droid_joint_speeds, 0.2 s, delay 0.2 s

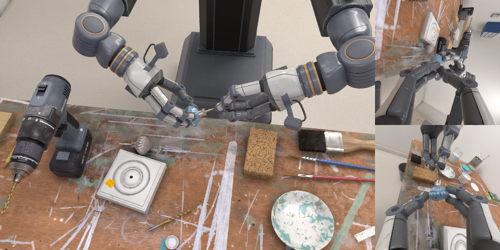R joints 6 89 174 62 -75 -26, 725 -34 127, 34 82 -46, 87 -9 48, 30, tips 0 -24 145, 12 24 146, -12 22 146. L joints 7 91 217 64 -87 97, 725 36 153, 17 -89 -43, 16 -41 90, 0, tips 0 7 145, 12 -3 144, -12 -9 146. Torso joints 519. Camera 1081 48 660, -52 -13 -85, -15 99 -6

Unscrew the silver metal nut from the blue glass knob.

[0.00, 0.00, 0.000, 0.00, 0.00, 0.00, 0.88, 0.000, 0.000, 0.000, 0.000, 0.000, 0.000, 0.000, 0.000, 0.000, 0.01, -0.01, -0.009, 0.00, 0.00, 2.12, 1.00, 0.000, 0.000, 0.000, 0.000, 0.000, 0.000, 0.000, 0.000, 0.000, 0.000]
